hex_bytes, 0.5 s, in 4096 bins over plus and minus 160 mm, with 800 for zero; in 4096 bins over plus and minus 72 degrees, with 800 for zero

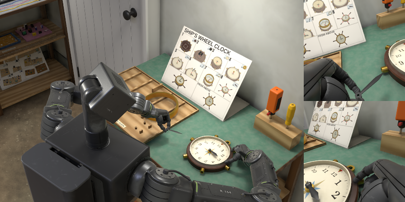R 308 1221 1160, -60 74 30, 44 -1 90, 39, tips 16 4 104, 14 76 106, 5 37 61, -8 34 54, -17 33 49. L 54 1184 1286, 31 91 -26, -63 -1 -78, 1, tips 12 -29 104, 13 -48 105, 5 -37 58, -8 -35 51, -18 -34 46. Base. Camera 2054, 0 63 78, 100 1 0

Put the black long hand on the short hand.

7FC8007FE80080080080B800800800800800800800800800800800800800800800B097B09648E98055F7FE7800800800800800800800800800800800800800800800800800800
